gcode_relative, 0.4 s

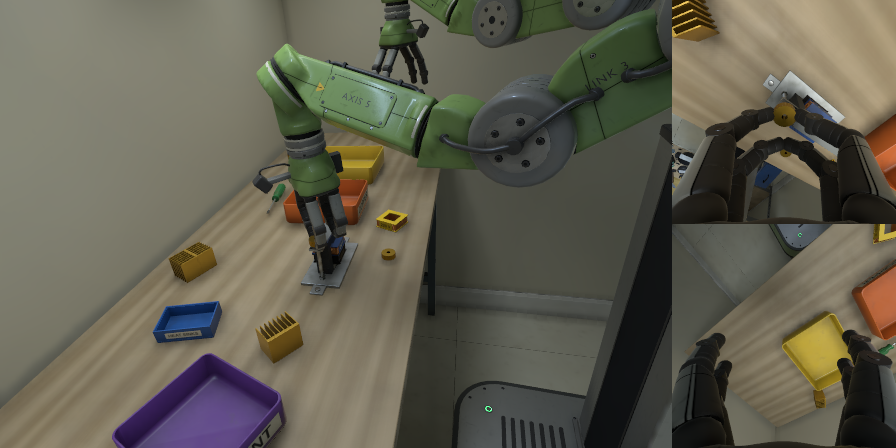R 408 -431 229, 0 0 -100, 55 84 0, 126, tips 18 -74 147, 18 74 147, -18 74 147, -18 -74 147. L 445 83 92, -6 -4 -100, 62 -78 0, 18, tips 18 17 146, 18 -17 146, -18 -6 141, -18 6 141. Base. Camera 212 621 435, 32 -81 -49, -95 -31 -11

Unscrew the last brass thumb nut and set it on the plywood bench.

T2 G91 G1 X6.1 Y-4.9 Z0.5 A0.0 B0.2 C24.5 S3.7
